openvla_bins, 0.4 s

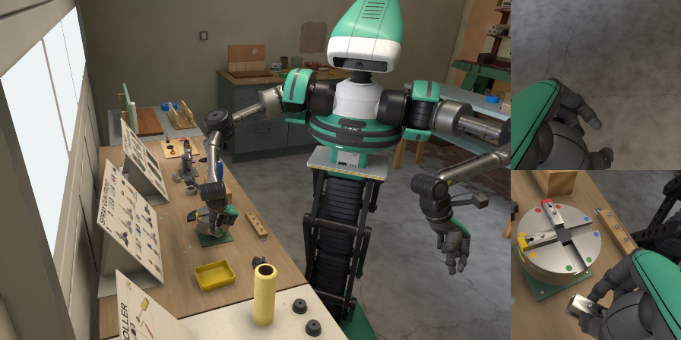R -132 193 1202, -27 86 44, 52 -25 81, 4, tips 17 32 124, 17 58 126, 6 45 63, -10 43 56, -22 42 51. L 486 236 869, -2 100 -3, -80 -4 -59, 13, tips 15 -27 124, 15 -66 125, 7 -44 74, -10 -40 66, -22 -39 60. Base. Camera 832, 3 -89 -45

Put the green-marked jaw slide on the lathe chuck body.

132 126 140 125 207 167 0 128 128 128 128 128 128 128 128 128 128 128 128 128 128 128 128 128 128 128 128 128 34 128 128 128 128 128 128 128 128 128 128 128 128 128 128 128 128 128 128
